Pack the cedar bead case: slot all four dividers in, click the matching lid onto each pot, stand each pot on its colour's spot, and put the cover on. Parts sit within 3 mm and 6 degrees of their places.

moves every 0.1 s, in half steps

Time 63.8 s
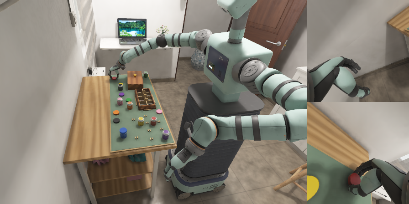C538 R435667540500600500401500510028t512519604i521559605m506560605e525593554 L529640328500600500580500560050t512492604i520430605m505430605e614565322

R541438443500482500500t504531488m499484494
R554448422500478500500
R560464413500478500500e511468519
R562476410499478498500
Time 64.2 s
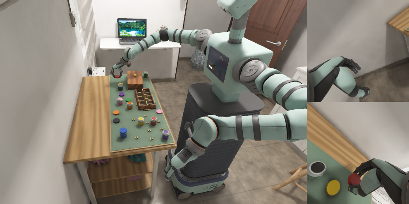C538 R445656525499600501400499495028t513519604i521559605m505560605e529585561 L529640328500600500580500561050t512492604i520430605m505430605e614565322

R562484407499476498500 L501498502
R562490407499476498500
R564496406499478498500
R565498407499478498500
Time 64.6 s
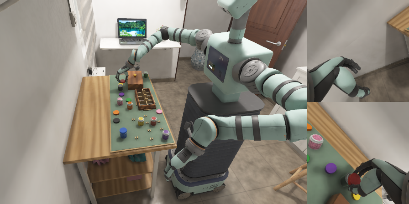C538 R459655504499600501402500478028t513519604i521559606m505560605e529584561 L529640328500600500580500561050t512492604i520430605m505430605e614565322

R564496408499476498500
R562496407499476498500e480506475
R562498407499478498500
R564498408499478498500
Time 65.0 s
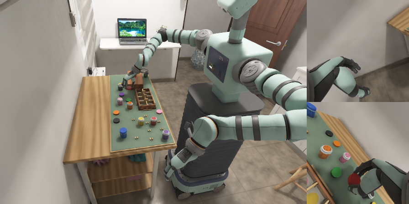C538 R472655484500600500408500462028t513519604i521559606m505560605e525586556 L529640328500600500580500561050t512492604i520430605m505430605e614565322

R564496408497478499500
R564496408497478499500
R562498410500476500500
R562498410500478500500
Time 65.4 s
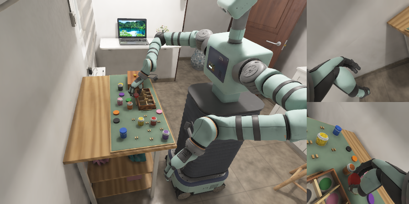C538 R486654463500600500416500446028t513519604i521559606m505560605e520591546 L529640328500600500580500561050t512492604i520430605m505430605e614565322

R562496410500478500500e476514436
R563496411499478498500e477512431
R563496411499478498500e482516427
R563498411500478500500e484518424
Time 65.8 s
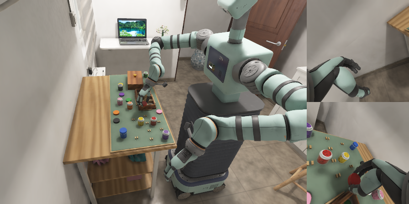C538 R499654442500600500426501433028t513519604i521559606m505560605e515594531 L529640328500600500580500561050t512492604i520430605m505430605e614565322

R562498410498478501500e489516420
R558506417497478499500
R548512431497482499500
R533512456500488500500
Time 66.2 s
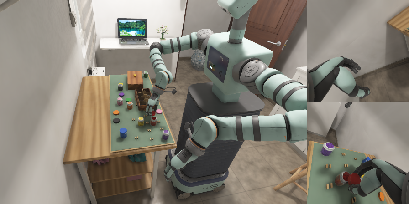C538 R511656424500600500437500422028t513519604i521559606m505560605e514599515 L529640327500600500580500561050t512492604i520430605m505430605e614565322

R515504483500494500500
R504500499
R502498503
Rt505531488i497482494
